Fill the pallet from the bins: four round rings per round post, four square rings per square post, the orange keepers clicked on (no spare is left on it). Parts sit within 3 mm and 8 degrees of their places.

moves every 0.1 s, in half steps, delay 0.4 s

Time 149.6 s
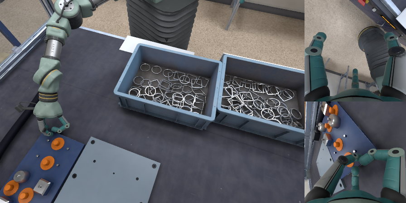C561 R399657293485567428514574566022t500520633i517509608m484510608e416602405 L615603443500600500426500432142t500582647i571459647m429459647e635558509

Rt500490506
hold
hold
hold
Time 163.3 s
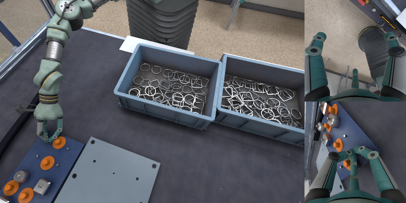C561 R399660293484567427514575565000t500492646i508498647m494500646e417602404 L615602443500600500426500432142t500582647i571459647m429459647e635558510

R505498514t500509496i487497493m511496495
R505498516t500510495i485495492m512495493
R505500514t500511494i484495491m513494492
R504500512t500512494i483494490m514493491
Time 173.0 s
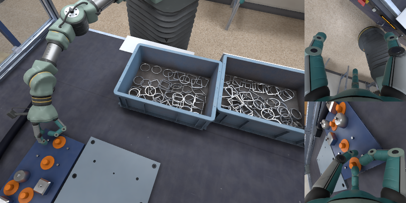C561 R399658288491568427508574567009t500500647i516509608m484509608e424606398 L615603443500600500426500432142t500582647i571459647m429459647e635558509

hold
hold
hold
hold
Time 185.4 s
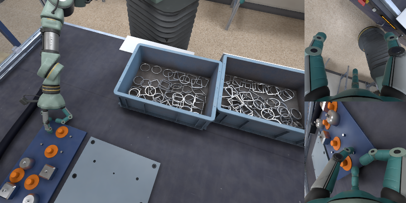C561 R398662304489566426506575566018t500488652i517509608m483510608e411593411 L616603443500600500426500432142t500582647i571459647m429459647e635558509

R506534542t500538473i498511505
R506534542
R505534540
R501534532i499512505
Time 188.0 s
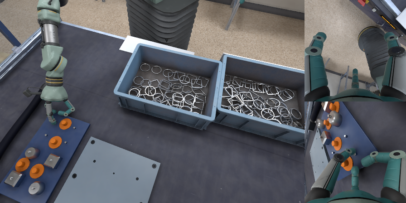C561 R400661312488567426504574567016t500493650i514515609m483509608e408586417 L616602443500600500426500432142t500582647i571459647m429459647e635558510

R505546526i503505506
R509546526t500531477
R511548524i504507506
R507548520i504507505
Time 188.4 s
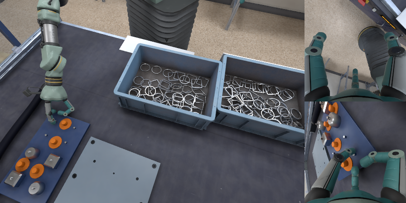C561 R398662313489566425509575565012t500493650i512511606m483509608e407587418 L616602443500600500426500432142t500582647i571459647m429459647e635558509

R507544520t500533476i503500501
R507542524i501495497
R509540528t500536476i500494496
R509538530t500537474
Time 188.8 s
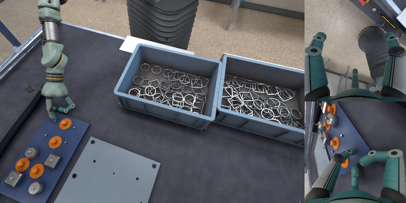C561 R398662317490563423510577563018t500491650i516516612m483509608e404589422 L616603444500600500426499432142t500582647i571459647m429459647e635558509

R509538532
R507536530
R505536530t500539473
R503536530
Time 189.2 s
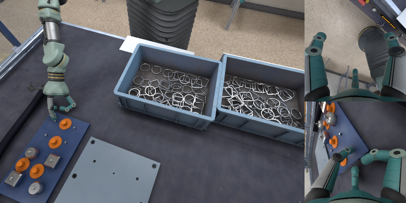C561 R399663319491563423510578562019t500487652i517511610m483509608e402590425 L616603443500600500426500432142t500582647i571459647m429459647e635558509

R503536530
R503536530t500539472
R501536524
hold
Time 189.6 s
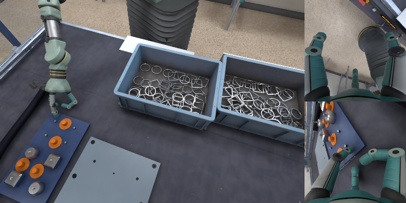C561 R400663322491563422510578562018t500487652i517510609m483509608e400590428 L616602444500600500426500432142t500582647i571459647m429459647e635558509

hold
R500518510
R500498506512502498500
R498484492
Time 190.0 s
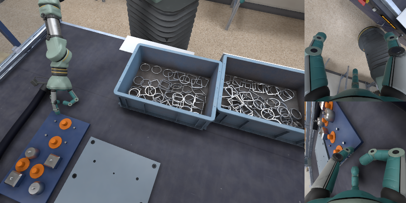C561 R400663325492562422510578562018t500487652i517510609m483509608e399591431 L616602444500600500426500432142t500582647i571459647m429459647e635558509

R499470470506502498500t500513489
R502464456502504500500t500489511
R504472450t500484515
R504484444500504500500t500484513
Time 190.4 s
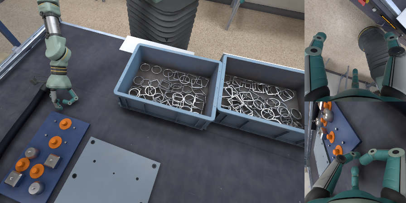C561 R399662324491566425511575565026t500524626i517510609m483509608e400586429 L615602443500600500426500432142t500582647i571459647m429459647e635558509

R500494446t500488508
R499506462t500491506e526516459
R499514484
R498516500t500497502
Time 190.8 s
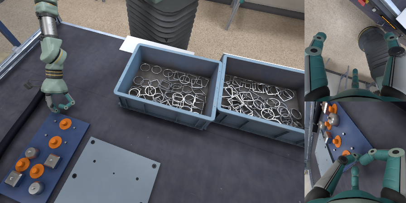C561 R400658314490567426512575566015t500507642i517510609m483509608e406583421 L616602443500600500426500432142t500582647i571459647m429459647e635558509

R500516506
R500512506
hold
R502502506t500505498
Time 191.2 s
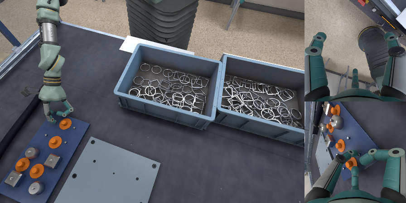C561 R400660310489566426512575565012t500497648i517510609m483509608e409585416 L615602443500600500426500432142t500582647i571459647m429459647e635558509

Rt500505497
Rt500506497
Rt500507496
hold
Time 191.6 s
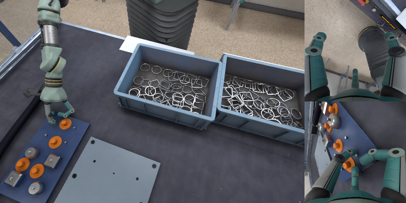C561 R400661310489566426512575565012t500496649i517510609m483509608e409586415 L615602443500600500426500432142t500582647i571459647m429459647e635558509

Rt500508496
Rt500509495
hold
Rt500510495
Rt500510494
R502508508t500510494
R502512508504500500500t500511494
R502518510t500511494
R502524512508500498500t500512493
R501526514508500498500t500513493
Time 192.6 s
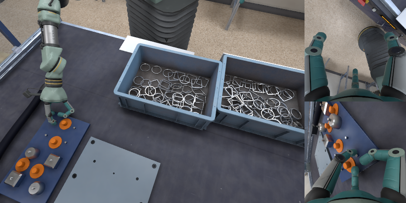C561 R400661310489566426512575565012t500497648i517510609m483509608e409587415 L615602443500600500426500432142t500582647i571459647m429459647e635558509

R501530514512500498500t500515492
R501530516512502498500t500516491
R501532516514502497500t500518490
R503532520514502497500
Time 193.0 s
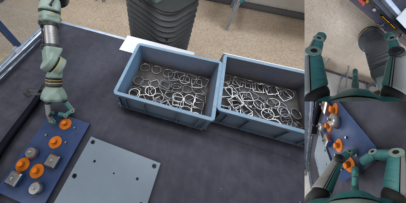C561 R400661311490567426512574566013t500495649i517510609m483509608e409586415 L616602443500600500426500432142t500582647i571459647m429459647e635558509

R503532522516500497500t500520489
R503530524514500499500
R503530528514500499500t500524487i500501500
R503528530514502499500t500527485
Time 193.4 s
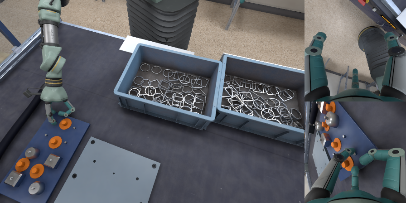C561 R400662312490570429513572569016t500490651i517509609m483509608e410586414 L616603443500600500426500432142t500582647i571459647m429459647e635558509

R505526532514502497500t500530484
R505524536t500533482
R505524540t500536480
R504522544510502498500t500540478
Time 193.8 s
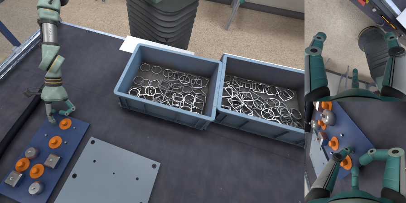C561 R400663314490572432512569571020t500484653i517508608m483509608e409584415 L616603443500600500426500432142t500582647i571459647m429459647e635558509

R506522546510502498500t500542477i500503502
R506520548t500544475i500504502
R506520552t500545474
R504520552508500498500
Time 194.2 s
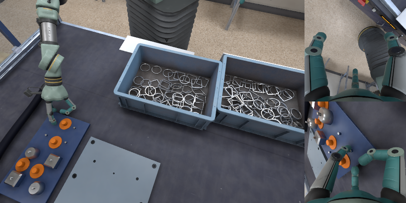C561 R400663316491574434513567573024t500478655i516508607m483509608e409582416 L615603443500600500426500432142t500582647i571459647m429459647e635558509

R504524544t500542473i501501502
R505526540t500540473i501500502
R506526542t500540472
R506526546t500540472i501499501
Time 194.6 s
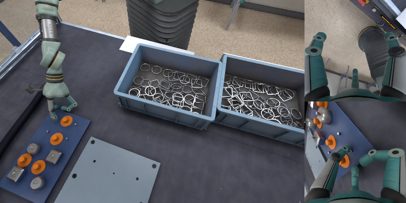C561 R401662320490575435513566574021t500483653i516511607m483509608e409579418 L616602443500600500426500432142t500582647i571459647m429459647e635558510

R506526548
R506526548
R506526546i500499499
R506526546
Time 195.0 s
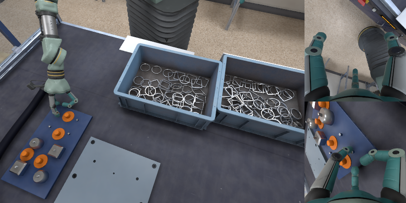C561 R401662324490575434513566574020t500485652i517511609m483509608e408576420 L616603443500600500426500432142t500582647i571459647m429459647e635558509

R506528546t500538474
R506526548
R506526548t500538474
R506526548t500538474
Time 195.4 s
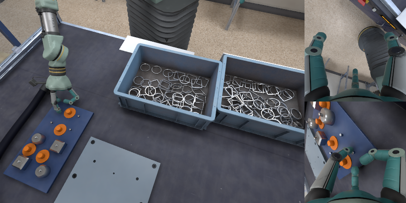C561 R402662327491575434513566574019t500486652i517510609m483509608e406575423 L616602443500600500426500432142t500582647i571459647m429459647e635558509

R506526546t500538475
R506526546t500538475
R506526546
R506526546t500538475
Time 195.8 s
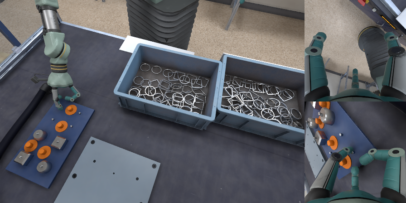C561 R402662332491575434513566574019t500486652i517509608m483509608e404575427 L616603443500600500426500432142t500582647i571459647m429459647e635558509

R506524548
R506524548
R506524546t500539475
R506524546
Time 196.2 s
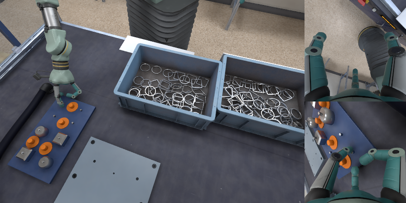C561 R403662335491575434513566574020t500485652i517509608m483509608e402575431 L616603443500600500426500432142t500582647i571459647m429459647e635558509

R504524546
R504524546
R504524546
R504524546
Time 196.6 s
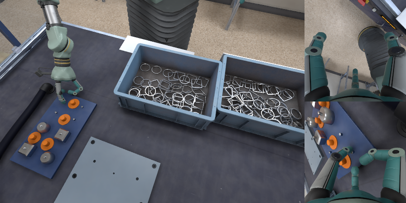C561 R403662340491575434513566574020t500484653i517509608m483509608e401575434 L616603443500600500426500432142t500582647i571459647m429459647e635558509

R504524546t500539475
R504524546
R504522546
hold
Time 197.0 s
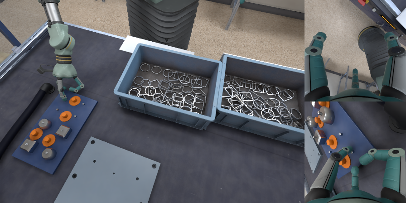C561 R404662344491575434513566574021t500484653i517509608m483509608e399575438 L616603443500600500426500432142t500582647i571459647m429459647e635558509

R503522532
hold
hold
hold
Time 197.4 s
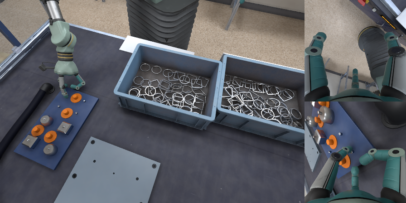C561 R404662347491575434513566574021t500484653i517509608m483509608e398575441 L616603443500600500426500432142t500582647i571459647m429459647e635558509

R501516514
R500510502
R498504492
R496498488
R496492490
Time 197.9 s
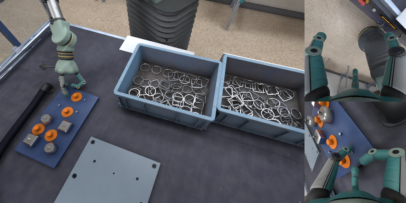C561 R404662347491575435513566574020t500485652i517509608m483509608e398575441 L616602443500600500426500432142t500582647i571459647m429459647e635558509

R498484494t500528478e521470475
R498468496t500526479e527456479
R498448494t500522481
R499436486t500517485
